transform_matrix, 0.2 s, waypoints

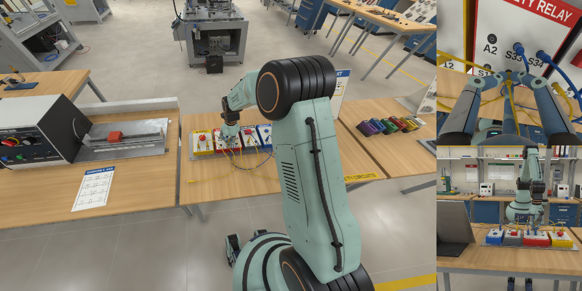R 522 71 77, 1 -1 -100, -24 -97 0, 8, tips 0 -12 147, 9 5 147, -12 7 147. Base. Camera 45 200 716, 58 -8 -81, -14 -99 0
matrix: 0.970 -0.244 0.006 0.522 -0.244 -0.970 -0.007 0.071 0.007 0.005 -1.000 0.077; gripper: 0.008; thumb: 0.000 -0.012 0.147; index: 0.009 0.005 0.147; middle: -0.012 0.007 0.147
base: 0.000 0.000 0.000

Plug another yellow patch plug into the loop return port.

matrix: 0.970 -0.244 0.006 0.522 -0.244 -0.970 -0.006 0.070 0.007 0.005 -1.000 0.077; gripper: 0.010; thumb: 0.000 0.008 0.136; index: -0.014 -0.008 0.130; middle: 0.013 -0.007 0.130
